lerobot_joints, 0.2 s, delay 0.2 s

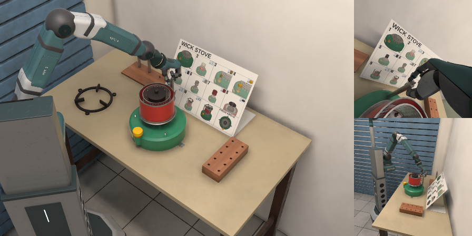R joints 73 26 105 10 0, 251 -562 231, 1 -4 -100, 30 -95 4, 8, tips 9 30 125, 21 62 125, 7 44 69. Torso joints 667. Base. Camera -1178 -327 1427, 70 -13 -70, -18 -98 0
{"j1.pos": 72.6, "j2.pos": 25.7, "j3.pos": 105.4, "j4.pos": 9.8, "j5.pos": -0.4, "grip.pos": 8, "thumb_x.pos": 8.8, "thumb_y.pos": 30.4, "thumb_z.pos": 124.6, "index_x.pos": 21.4, "index_y.pos": 62.5, "index_z.pos": 125.3, "middle_x.pos": 6.5, "middle_y.pos": 44.2, "middle_z.pos": 69.1, "t1.pos": 667.5, "forward.pos": 0.0, "left.pos": 0.0, "turn_left.pos": 0.0}

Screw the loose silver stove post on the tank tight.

{"j1.pos": 72.6, "j2.pos": 25.7, "j3.pos": 105.4, "j4.pos": 9.8, "j5.pos": -0.4, "grip.pos": 0, "thumb_x.pos": 13.3, "thumb_y.pos": 48.7, "thumb_z.pos": 122.5, "index_x.pos": 21.6, "index_y.pos": 43.6, "index_z.pos": 121.2, "middle_x.pos": 6.5, "middle_y.pos": 44.2, "middle_z.pos": 68.3, "t1.pos": 667.5, "forward.pos": 0.0, "left.pos": 0.0, "turn_left.pos": 0.0}
